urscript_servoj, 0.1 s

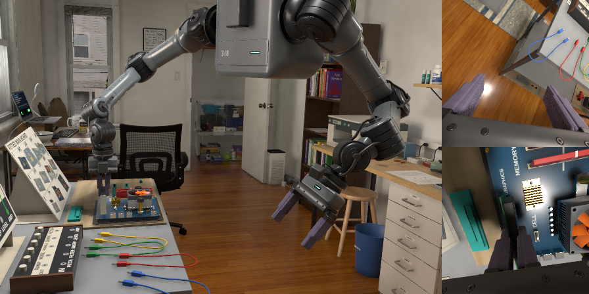R joints 29 66 -64 96 -59 -24 40, 340 -409 89, 0 0 -100, -93 38 0, 13. L joints -53 3 38 129 -62 -23 -137, 192 331 172, 53 -28 -80, -8 -96 28, 94. Torso joints 613. Camera 858 932 517, -60 -78 -18, -80 60 3
servoj([0.4979, 1.1462, -1.1245, 1.6703, -1.0245, -0.4231, 0.6944]) # right
rq_move(220) # right
servoj([-0.9331, 0.0592, 0.6677, 2.2431, -1.0791, -0.3969, -2.3993]) # left
rq_move(0) # left
set_torso([0.613])

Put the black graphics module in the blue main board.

servoj([0.4941, 1.1515, -1.1232, 1.6710, -1.0127, -0.4162, 0.6871]) # right
rq_move(147) # right
servoj([-0.9325, 0.0586, 0.6666, 2.2424, -1.0785, -0.3975, -2.4000]) # left
